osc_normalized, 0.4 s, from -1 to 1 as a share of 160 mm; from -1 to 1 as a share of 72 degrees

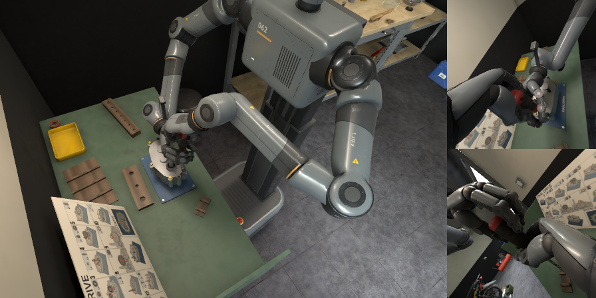R 418 -5 1085, -49 87 1, 87 49 -1, 4, tips 17 37 123, 24 58 124, 6 57 125, -14 57 121. L 434 -29 1137, -1 1 -100, -54 84 1, 36, tips 17 -20 123, 26 -73 124, 6 -73 124, -13 -40 64. Base. Camera 698 392 1807, -42 -39 -82, -77 63 10

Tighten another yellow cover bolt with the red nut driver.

[0.000, 0.000, 0.000, 0.000, 0.000, 0.000, 0.93, 0.000, 0.000, 0.000, 0.000, 0.000, 0.000, 0.000, 0.000, 0.000, 0.000, 0.000, 0.000, 0.001, -0.001, 0.007, -0.004, -0.003, 0.564, 0.33, -0.001, -0.031, 0.000, 0.001, 0.028, 0.000, 0.000, 0.026, 0.000, 0.000, 0.000, 0.008, 0.000, 0.000, 0.000]
